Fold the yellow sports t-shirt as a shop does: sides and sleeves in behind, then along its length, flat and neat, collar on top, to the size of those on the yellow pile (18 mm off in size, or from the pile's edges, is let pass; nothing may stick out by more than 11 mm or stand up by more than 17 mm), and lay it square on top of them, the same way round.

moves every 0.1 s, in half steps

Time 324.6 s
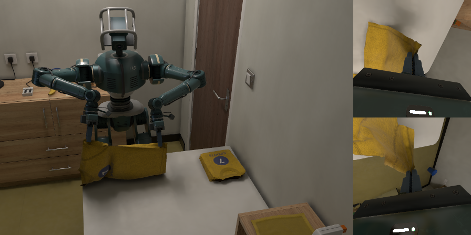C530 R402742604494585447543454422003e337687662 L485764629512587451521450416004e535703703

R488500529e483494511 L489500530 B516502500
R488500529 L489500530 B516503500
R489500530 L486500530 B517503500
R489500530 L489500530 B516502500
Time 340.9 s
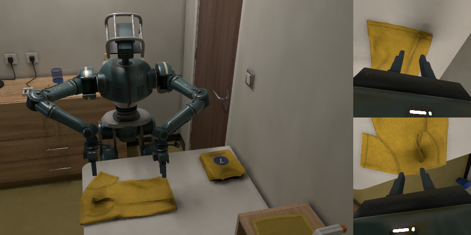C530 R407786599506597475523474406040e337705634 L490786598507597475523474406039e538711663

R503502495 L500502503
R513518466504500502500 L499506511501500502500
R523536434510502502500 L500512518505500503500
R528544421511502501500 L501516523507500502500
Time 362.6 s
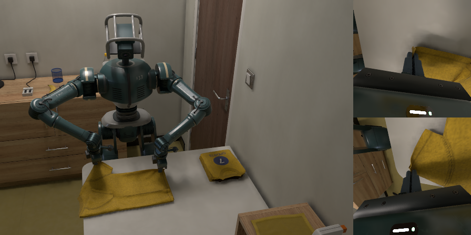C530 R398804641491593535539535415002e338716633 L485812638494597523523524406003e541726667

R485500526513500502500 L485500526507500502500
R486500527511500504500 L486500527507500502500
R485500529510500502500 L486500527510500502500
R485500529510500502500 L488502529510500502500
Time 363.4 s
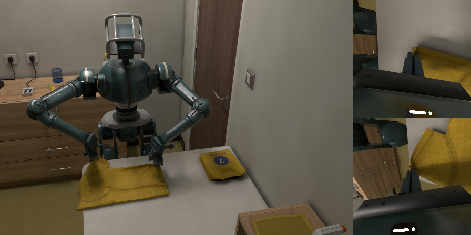C530 R392804653488586549537550422002e334718635 L478812651492593535523536409003e540728667

R485500531510500502500 L486500530510500502500
R485500531510500502500e495498504 L485500529510500502500
R486500527510500502500 L486500527507500502500
R493500516 L491500518504500502500
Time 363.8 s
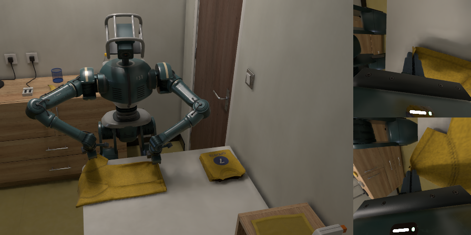C530 R389804660487582555536556425002e333718636 L475812657490591541522542412003e540729667

L496500508
hold
hold
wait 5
R500496500
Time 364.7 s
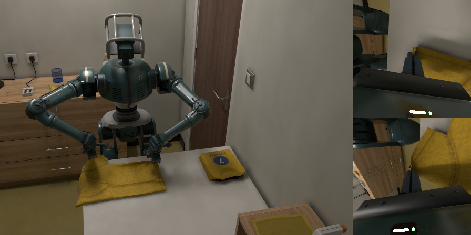C530 R388804660487582556536556426002e333718637 L475812658490591541522542412003e540730667

R502484490501500502500 L502496496503500500500
R504470481501502502500 L501492492504500502500
R507466471501502502500 L501490489504500502500
R507468468503502503500 L504492489504500502500
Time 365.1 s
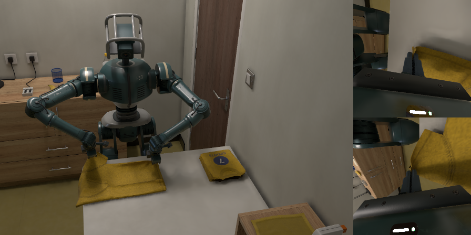C530 R389799657486582556535557426002e333716637 L475811656489590543522544413003e540729667

R509470464503502503500 L502494487504500502500
R511472460500504503500 L502494487504500502500
R511476457500504503500 L502494487506500500500
R513476450500504503500 L504496486506500500500
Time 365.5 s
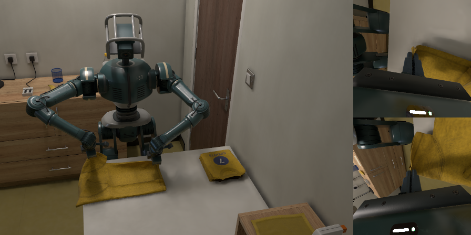C530 R391793648486581557532558425002e335714635 L476809654489588546521548415003e539729666

R515478443500504503500 L504498483507498502500
R515480437498506504500 L504498483507500502500
R515486435498506504500e534486479 L503498482507500502500
R515490435500504503500e534494479 L503498482506500500500
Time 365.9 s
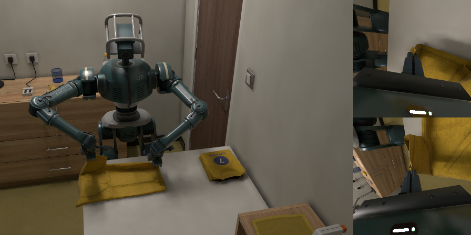C530 R394789636486581557528559424002e340711631 L476809650487585550521552417003e537730665

R515500435498504504500e539504478 L504500483506500500500
R515510435498506504500e542506478 L504502483506500500500
R517518433497508505500 L504506486507500502500
R517524433497506505500 L504508486
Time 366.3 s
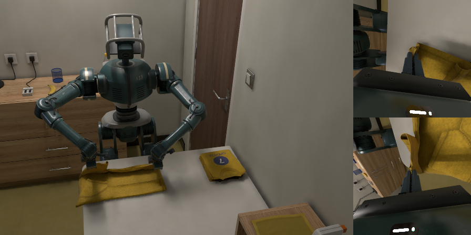C530 R398790621486581557522559422002e349713627 L477809647486583554520556420003e534732663

R515528437495506504500 L502508487506500500500
R513532444497506503500 L502508487507500502500
R509532455497506503500 L502508490
R509532461497504503500 L504506492504500502500
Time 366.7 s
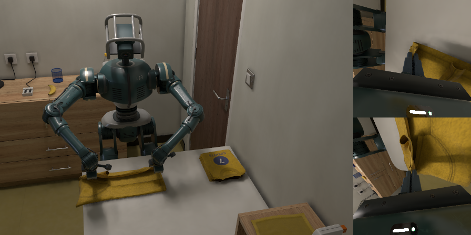C530 R401796609486581556518558420002e359718623 L478811644485581557519559422003e532734662

R509534464494504502500 L502506493506500500500
R509536467 L502508493506500500500
R507538471497504503500 L500508494
R505540475497504503500 L502508496504500502500
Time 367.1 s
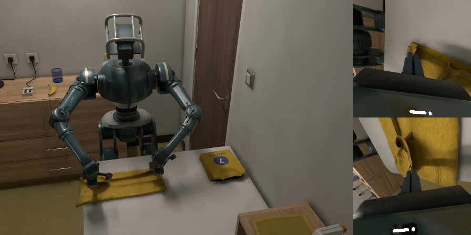C530 R403804602486583555515556419002e366723622 L478813643485579560519562424003e529736661

R504544481496504501500 L502508496506500500500
R504542486496504501500 L502508496506500500500
R504526492
R502510496
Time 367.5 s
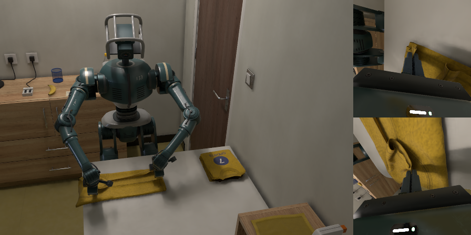C530 R404812599487584553512555417002e372729622 L479814642485576563519565426003e527737661

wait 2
L500500500
hold
R498500494500502503500
R497502487498504504500 L500500500501500502500
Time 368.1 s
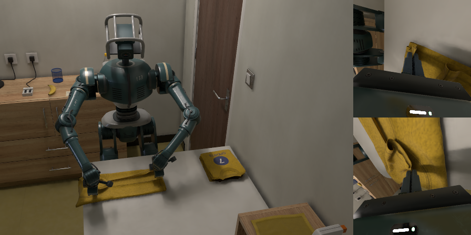C530 R403812598487584553511554417002e372729622 L478814642485576563519564426003e527737661

R499504483498506504500 L500502497
R497504481500506503500 L499502498503500500500
R497504481500506503500 L500502500503500500500
R497504481498504504500 L500500500503500500500
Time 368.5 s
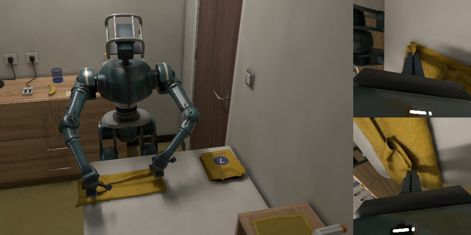C530 R403813595487584553506554416002e376731622 L478814642484575564518566427003e526738661

R499504483498504504500 L502500499
R497504484498504504500 L500500497503500500500
hold
R499502496
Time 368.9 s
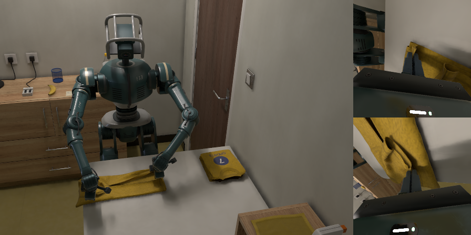C530 R403813592486584553503553416002e381733623 L479814641484574565518567428003e525738660

hold
R500500500
hold
R500500500500502500500
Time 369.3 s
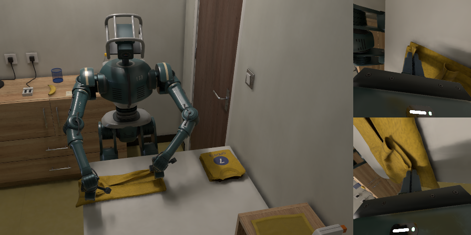C530 R402813591486584553503553415002e381734623 L479814641484574565518567428003e525738660

hold
hold
R502484514500498497500 L500496503498500501500
R504466533502494496500 L498492507497500500500
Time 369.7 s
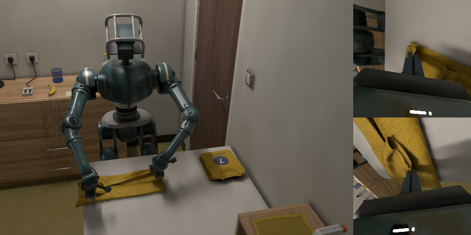C530 R403811594487584553504553416002e378732623 L479814642484575564518566427003e526738660

R504456541502494496500 L496490508497500500500
R503460544503494495500 L499492508497500500500
R501462544503494495500e450460503 L499492508497500500500
R499462548503494495500e454458505 L498492510
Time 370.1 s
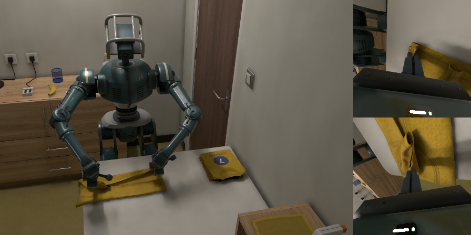C530 R403803603487584553510554417002e366723622 L478812644484576563518565426003e529736661

R497458555502494496500e450460508 L498492510497500500500
R493456560502494496500 L498492510
R492456565502494496500 L498492513497500500500
R492458565502494496500 L498492513496500498500
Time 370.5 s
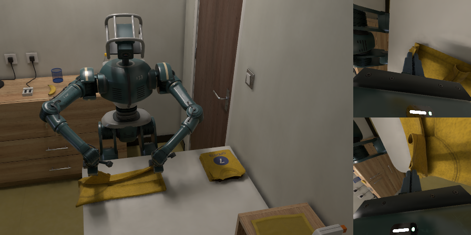C530 R402794616488584553516554417002e354715625 L478810646484578561518563424003e531735662

R493466553502492496500 L498494510
R496478535503494497500 L498498507499500498500
R499494508 L500500500
R506504482 L502502496501500502500
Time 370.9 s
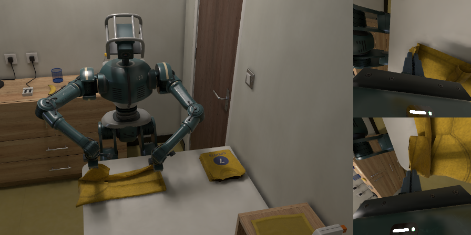C530 R401790621487584553519555419002e349712627 L477810647485579560519562424003e532734663

R512514461500502500500 L502502493504500502500
R516518450 L502504493
R517522446498502501500 L501504492503500500500
R517524449498502501500 L501506492503500500500
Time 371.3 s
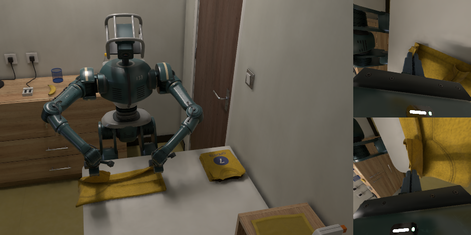C530 R404793612488584553518555418002e357715624 L478810645485577562519563425003e531735662

R514528457500502503500 L504506492503500500500
R512530464500504503500 L502506493
R510532468 L502506493501500502500
R508534469498502501500 L500506494503500500500
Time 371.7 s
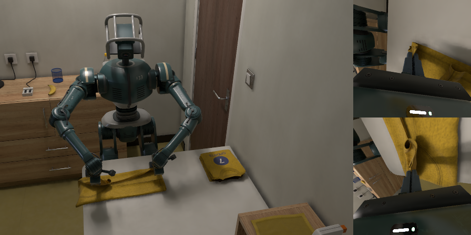C530 R407800604487583554515555418002e366721622 L478812644484576563518565426003e529736662

R507538471497502503500 L500508494503500500500
R507542474497504503500 L500510494503500500500
R506546476 L502510496
R508544478498502501500 L502508496503500500500
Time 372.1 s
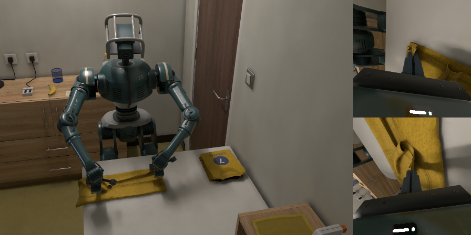C530 R408810598487584553512555417002e374728622 L478814642484575564518566427003e527738661

R504526486
L500502497
R500500500
hold
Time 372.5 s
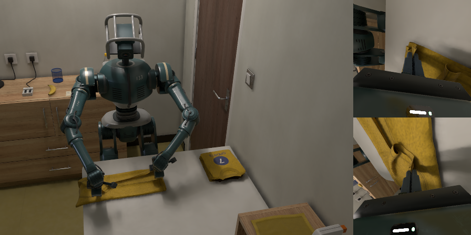C530 R409812597487584553512554417002e378731622 L478814642484574565518567428003e526738661

R498498504
R492482522502500499500 L500498503498500501500
R485464544502498499500e439452496 L498494507
R484454555500496497500e429446500 L498492507497500500500
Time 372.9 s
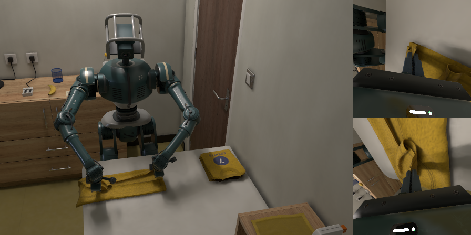C530 R407808601487584553513554417002e371726622 L478814643484575564518566427003e527738661

R482454557502496499500 L500492506
R481456558502498499500 L500494506
R478456561502498499500 L498494507497500500500
R480462554502498499500 L498494507
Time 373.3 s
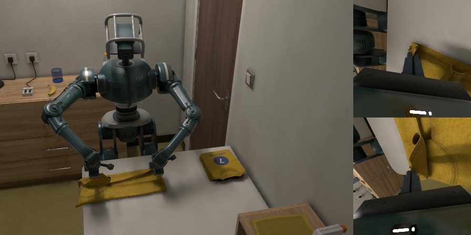C530 R402798615487584552516554417002e357717624 L478812644484576563518565426003e529737662

R487472537 L498496504
R497494503503500500500
R504514471504502502500 L500502497
R508528451503504503500 L500504494503500500500
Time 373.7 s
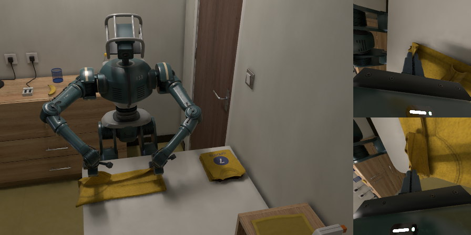C530 R402797614487583554514556418002e355716625 L478812644484576563518565426003e529736662

R512534446501504504500 L502506493
R510536453 L502506496503500500500
R507538462500504503500 L502506496
R505538469500504503500 L500506497
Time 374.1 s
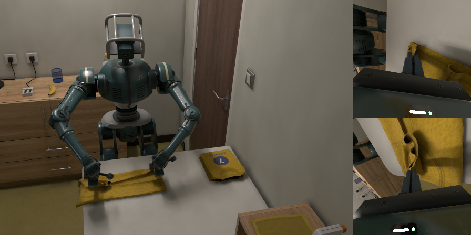C530 R404805605487582555510557418002e365723622 L478813643484575564518566427003e527737661

R507538474500504503500 L500506497501500502500
R506540479500504503500 L502506496
R503540485500504503500 L500506497503500500500
R501526492
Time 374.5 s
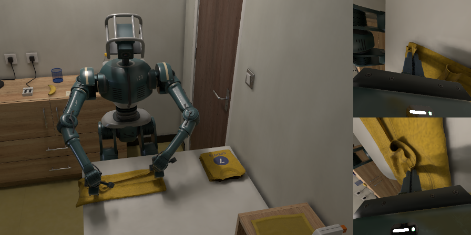C530 R405813600487582556507557418002e374730622 L478815642484574565518567428003e526739661

hold
hold
hold
R494472521502496499500 L501496502497500500500
R488444542500494497500e435442497 L500490503
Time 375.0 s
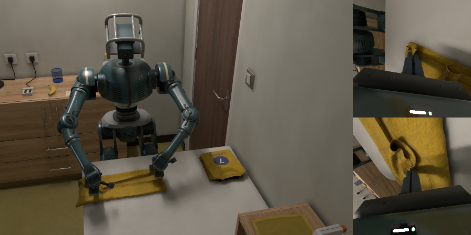C530 R405812602486582556509557419002e372729622 L478815643484575565518567428003e526738661

R484432553502494496500 L500488506497500500500
R484438555502494496500 L498488507497500500500
R484448555502494496500 L498490507496500498500
R485458557502494496500 L498492507
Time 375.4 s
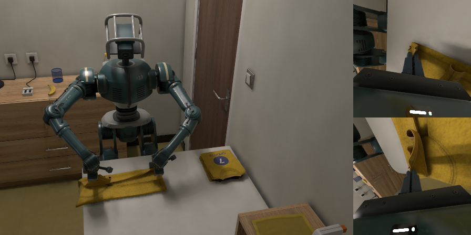C530 R401799613486582555514557419002e357718624 L478812644484576563518564426003e529736662

R485468560505494496500 L498492510496500498500
R485476563505494496500 L498492513494500500500
R482480565503494495500 L496492517493500498500e517482504
R480484569503492495500 L496492519493500498500
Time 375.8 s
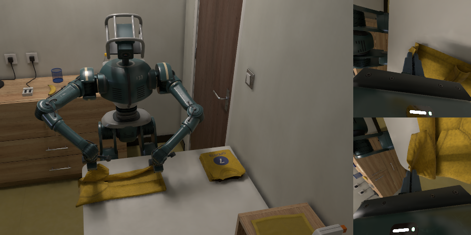C530 R398793627486582556520558421002e347714628 L477810646485579559519561423003e532734663

R482486565503492497500e463486518 L496494519494500500500
R487486558503494497500e469488516 L497494515494500500500
R489488543503494495500e478492514 L498496513493500498500e507494502
R492492525503494495500 L496498508493500498500
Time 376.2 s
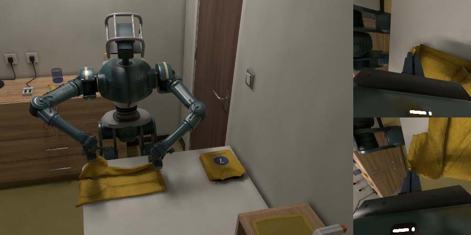C530 R394790639486581557526558423002e340712632 L477809650486582555519557420003e535731664

R502492493502498499500 L500500500499500498500
R512492464500504503500 L504500492503500500500
R516494442501506504500 L504500489504500502500
R520496431501504504500 L504500486504500502500
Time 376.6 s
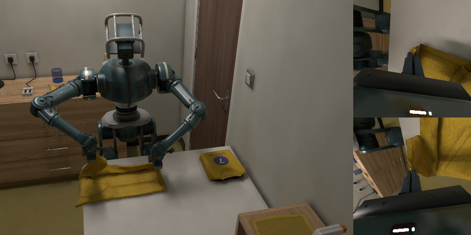C530 R396789633486581557524559423002e343711630 L477809649486582556520557420003e535731664

R520502431498504504500 L502500487506500500500
R518510438495506504500 L502502487506500500500
R513520442 L502504487504500502500
R515524443497504503500 L502506487504500502500
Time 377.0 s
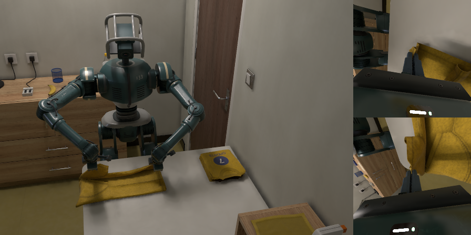C530 R400791619486581557520559421002e351714626 L478809646486580559519560423003e532733663

R516528447497506503500 L502508490504500502500
R514530454497506503500 L502508490504500502500
R509532458497504503500 L504506492503500500500
R509532464495504504500 L502506493503500500500
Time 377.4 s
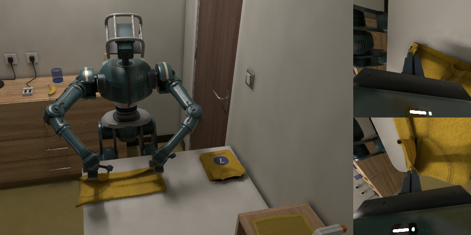C530 R402796610486582556516558420002e360719623 L478811644485578561518563424003e530734662

R509534467 L500508494503500500500
R509534467496504501500 L500508494504500502500
R508538469496504501500 L502508493506500500500
R507540474497504503500 L502508493
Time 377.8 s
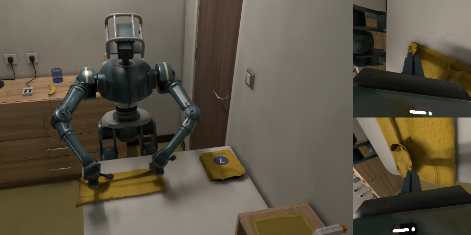C530 R405804602487583554513556418002e368724622 L478813643484576563518565426003e528736661

R506542479497504503500 L502510496503500500500
R504540483497504503500 L502510499503500500500
R502524490 L502506499
hold
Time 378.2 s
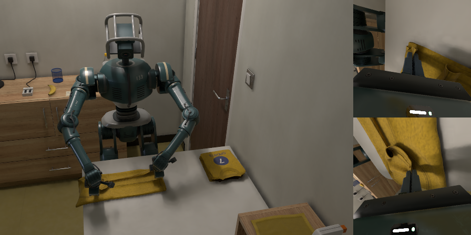C530 R406812598487583554510555417002e375730622 L479814642484575565518567428003e526738660

R500500500497500500500 L500500500
R500500500
hold
hold
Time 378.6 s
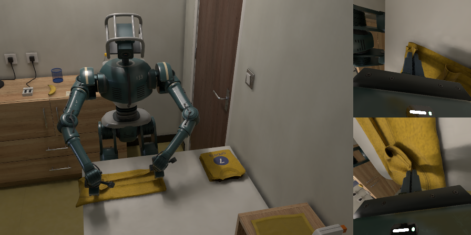C530 R406812598487584553510554416002e374730622 L479815642484575564518566427003e526738660

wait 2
R500508497 L500504497501500502500
R500514494502500499510 L499506496501500502510
R500512494500500500508 L499504496500500500506
R500504494500500500511 L500500497499500498512
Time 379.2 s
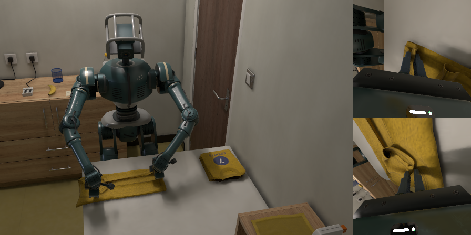C530 R406814597487584553510554417010e376732623 L478815641484574565518567428009e525738660

R500498497497500500500 L500498497496500498500
R502496499497500500516 L500496497497500500513
R500496497 L502494496497500500500
R500496497499500498505 L503494495496500498506
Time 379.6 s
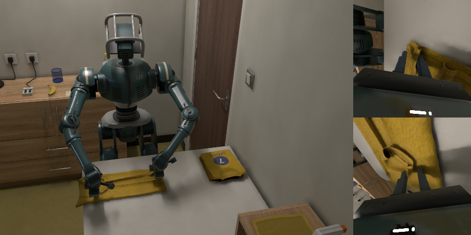C530 R406813597487585552510553416027e376731623 L479814641484576563518565426027e526737660

R502492493496500498500 L504492492493500498500
R501486489490498498504 L502488487490500498504
R503482485489498496500e486476493 L503484482487500498500
R504480483489500496504e489472493 L505482478487500498504
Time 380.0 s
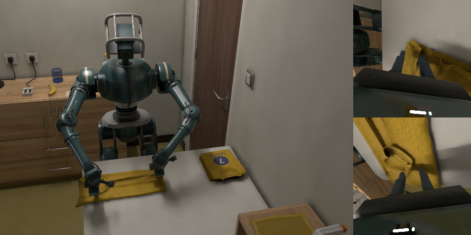C530 R406811594488588547512548413036e373728622 L479812638486580558519560422035e528734660

R503476485490500498500 L506480479487500498500
R502474487489498496500 L504476483487500498500
R502474496485496494500 L502476487483500496500
R503474503479496494500 L504476489478500495500
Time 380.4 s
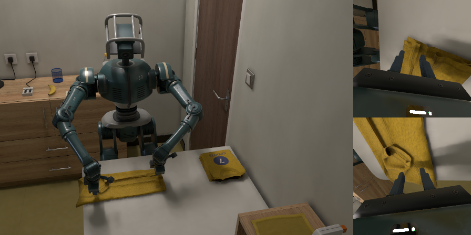C530 R407806592490592539514540409040e368721622 L480807635488586549520551416039e531730661

R502474509479494494500 L504476492475500495500
R503472513478494492500 L505474493474500493500
R504470517478494492500 L503472495475500492500
R502468521476494494500 L502470496476500494500
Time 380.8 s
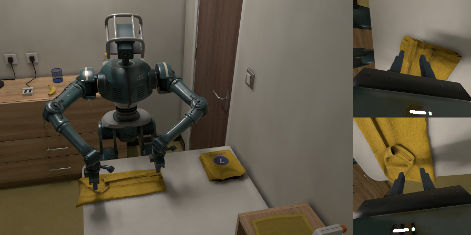C530 R408800595494597523520523405040e358713624 L481802633492594532522533408039e537723663

R503466526479496494500 L502470496476500494500
R503468529481496493500 L502472496476500494500e515466508
R504480520488496495500 L499482498485500497500
R501494507 L500494500
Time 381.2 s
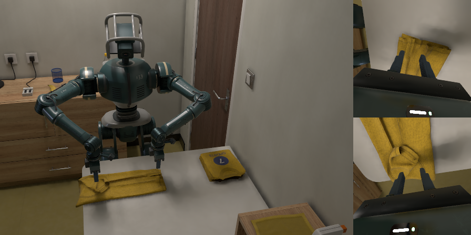C530 R408793600498600509524509403040e349706627 L481796633496598517523518404039e540716665

hold
hold
R508532519494500500500
R517564535489500499500
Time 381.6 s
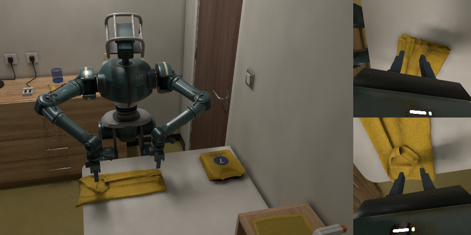C530 R409796601498600507524507403040e349707627 L481796632495598517524518404039e541717665

R518574537489500499500
R513564525490502498500
R509556516493502498500
R505550509
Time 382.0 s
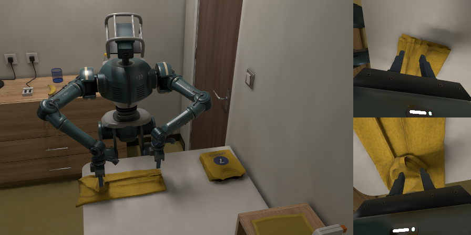C530 R412810607500600500523500403040e352714625 L481796632495598517523518404039e541717665

R501540504
R498530501
R495516497
R491506492
